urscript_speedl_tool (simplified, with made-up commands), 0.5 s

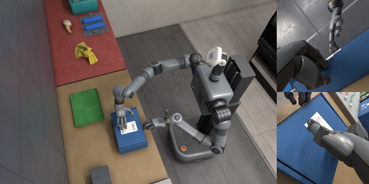R -157 1424 752, -24 96 11, 22 17 -96, 50, tips 94 75 65, 33 142 98, 6 143 111, -19 117 116. L 25 1455 678, -74 64 -22, 61 77 19, 16, tips 17 -29 124, 25 -63 124, 6 -61 124, -13 -40 67. Base. Camera 2343, -2 83 56, 100 2 0

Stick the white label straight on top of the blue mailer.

right: speedl(in_tool([0.001, 0.000, -0.001, 0.00, 0.00, 0.00]), a=5)
right: rq_move(116)
right: set_thumb([0.000, 0.000, 0.000])
right: set_index([0.000, 0.000, 0.000])
right: set_middle([0.000, 0.017, -0.016])
right: set_ring([0.000, 0.000, 0.000])
left: speedl(in_tool([0.000, 0.001, 0.002, 0.01, 0.00, 0.00]), a=5)
left: rq_move(205)
left: set_thumb([0.000, 0.000, 0.000])
left: set_index([0.000, 0.000, 0.000])
left: set_middle([0.000, -0.003, 0.000])
left: set_ring([0.000, 0.000, 0.000])
set_base([0.000, 0.000, 0.000])
